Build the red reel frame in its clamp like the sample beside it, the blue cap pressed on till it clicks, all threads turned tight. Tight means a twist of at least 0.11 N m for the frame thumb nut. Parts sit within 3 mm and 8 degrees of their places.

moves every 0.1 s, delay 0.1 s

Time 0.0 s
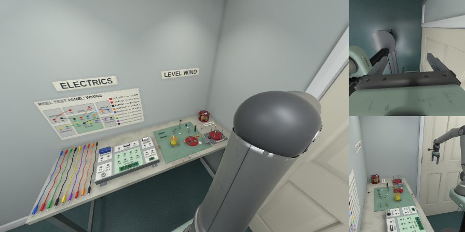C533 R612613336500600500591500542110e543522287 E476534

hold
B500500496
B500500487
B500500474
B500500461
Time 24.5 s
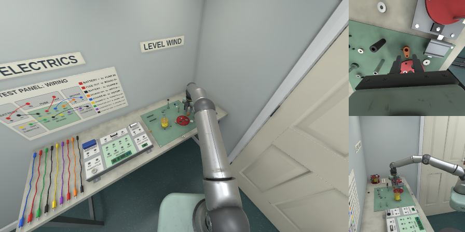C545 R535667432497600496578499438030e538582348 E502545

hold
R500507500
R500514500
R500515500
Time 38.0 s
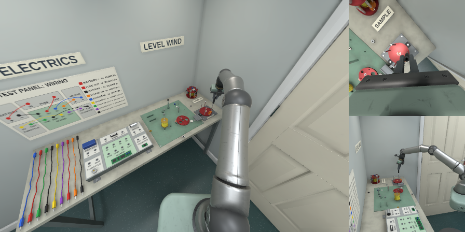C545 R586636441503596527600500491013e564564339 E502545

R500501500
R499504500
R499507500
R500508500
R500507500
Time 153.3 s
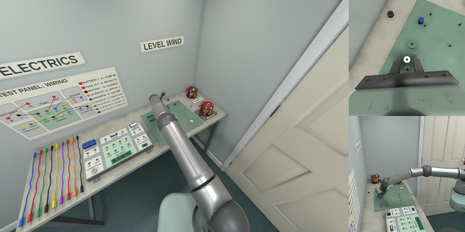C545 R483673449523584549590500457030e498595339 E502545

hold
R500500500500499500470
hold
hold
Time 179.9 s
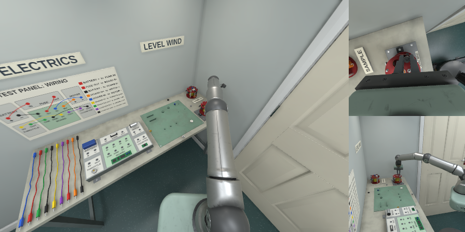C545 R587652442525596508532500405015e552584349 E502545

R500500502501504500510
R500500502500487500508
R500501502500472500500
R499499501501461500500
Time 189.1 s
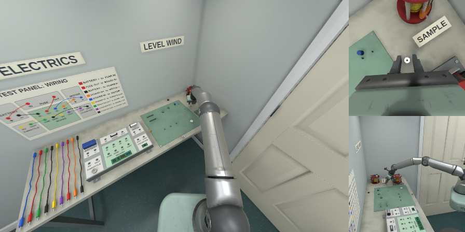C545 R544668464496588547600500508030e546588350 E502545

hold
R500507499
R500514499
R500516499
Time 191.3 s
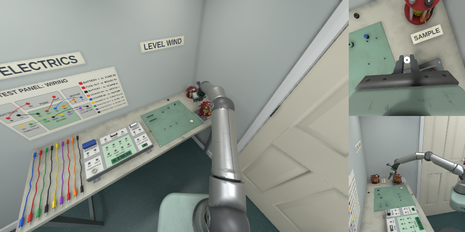C545 R554652456481589541590500543016e563575344 E502545

R522478482501476502500
R519489486502481502500
R510501492501489501500
R503508497
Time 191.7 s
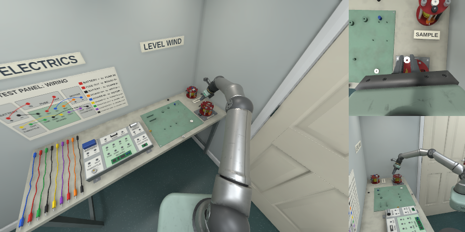C545 R563644449467588534571500570016e574574341 E502545

R499507500
hold
R501500500
hold
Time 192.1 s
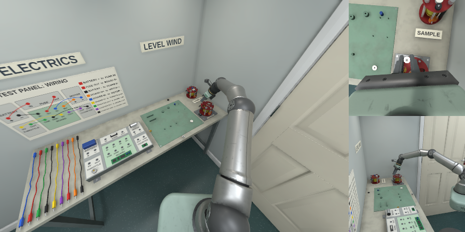C545 R563647449466588533571501571016e574575341 E502545

R500501500
R500504500
R500508500
R500509500
R500507500
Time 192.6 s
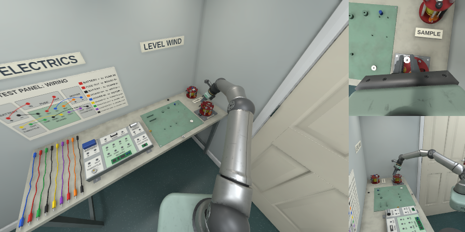C545 R564648449466588533571501571016e574576342 E502545

R500506500
R500507500
hold
hold
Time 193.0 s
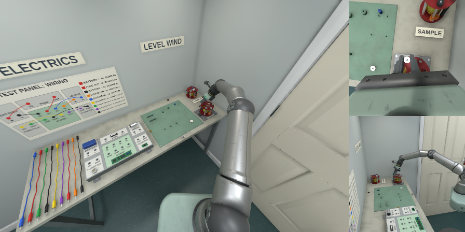C545 R563651449466588533571501571017e574577342 E502545

hold
R501501501500514499500
R501501502500530499500
R502501502500541500500
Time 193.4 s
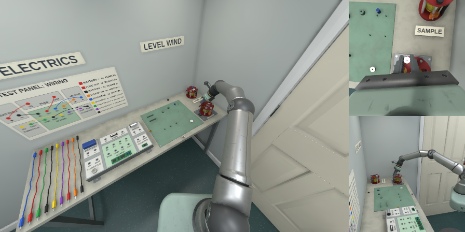C545 R563651449472588538580500559016e571571341 E502545

R502502501500548500500
R502502501499551500500
R502502501499551501500
R503502500500551501500
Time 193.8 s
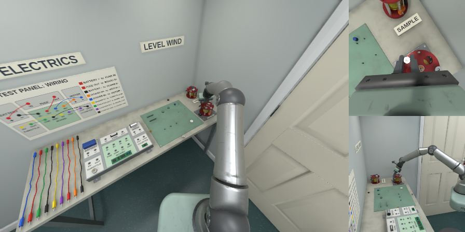C545 R565651449500588547600500501016e555563340 E502545

R503501500500552500500
R502501500500552500500
R502500500501550500500
R502500501501543500500
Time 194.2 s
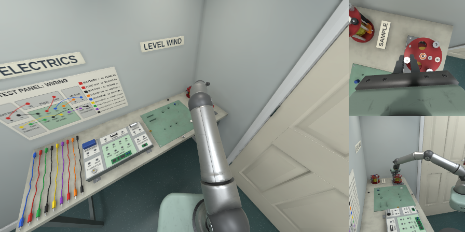C545 R566651448533589533571500430016e531573344 E502545

R501500501501534499500
R500500501501520499500
R500500502501506500510
R500499502501490501507
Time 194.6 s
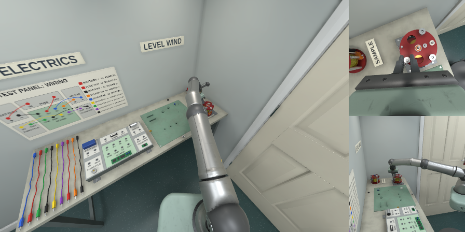C545 R566651448545588512528499404016e533592350 E502545

R499499501500477501500
R498498500499464502500
R498500501498453503500
R499500501497447503500
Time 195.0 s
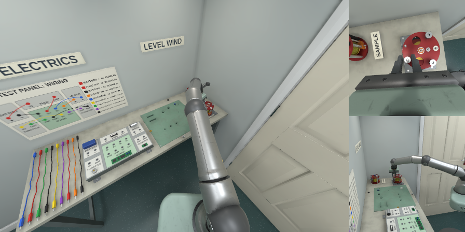C545 R566651449534590528564500423023e532574345 E502545

R497500501497444502500
R498501501497443501500
R498500500497444501500
R498500500496444500500
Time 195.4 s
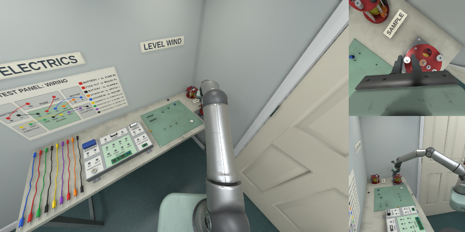C545 R564651449502592540600499496023e554566342 E502545

R499500500496444499500
R500500499497448499500
R501501499498456499500
R500501499499470500500
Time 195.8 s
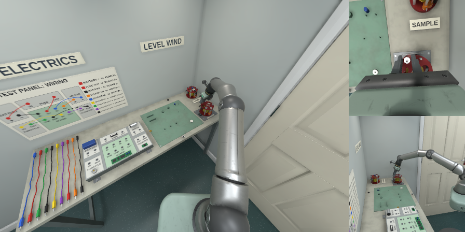C545 R564651449478594528577500563023e566577345 E502545

R500502499499487500500
R501500500500505500477
R501500501500522500500
R501499501500536500500
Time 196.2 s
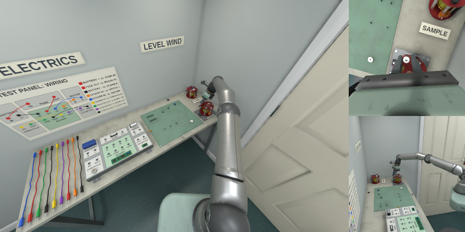C545 R564651448473594521561500579022e567586347 E502545

R502499502500547499500
R503500502500552499500
R503500501500554500500e459482498
R503500501500554500500
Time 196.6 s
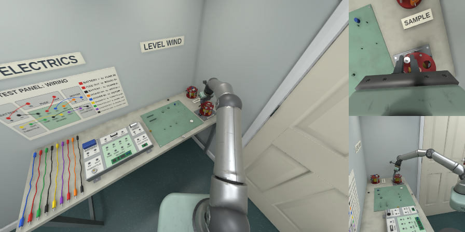C545 R564652449495594533599500516016e554569344 E502545

R503499500500553500500
R503499500501553500500
R502499500501554500500
R502499500501549500500
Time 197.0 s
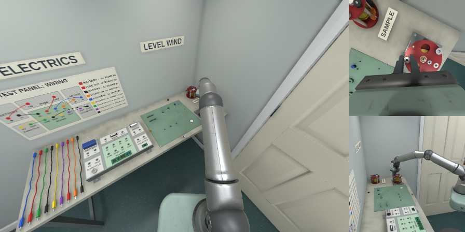C545 R565652448518594528585500447016e541573345 E502545

R501499500501541500500
R501499500501529500500
R500499501501513500500
R500499502501495500510
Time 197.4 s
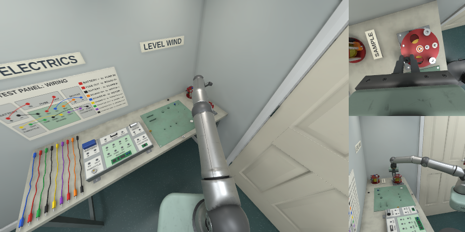C545 R566652448532594512536500407016e539591351 E502545

R500499502500478500507
R499500502500463500500
R498501501500453500500
R498500500500448500500
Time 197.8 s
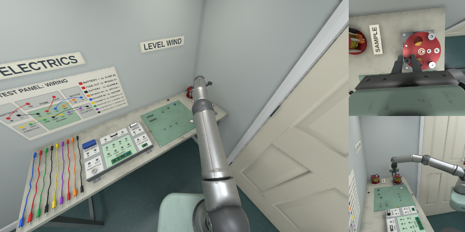C545 R566652449527594521563500422023e538580348 E502545

R498500501500447500500
R498500501500447500500
R498500500500446501500
R499499500500446501500
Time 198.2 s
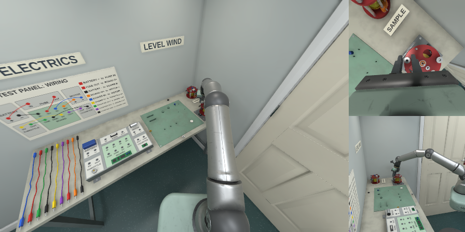C545 R565652449504594534600500490023e550569344 E502545

R499500500500446500500
R498500499500451500500
R499501499500458500500
R500501499500471500500
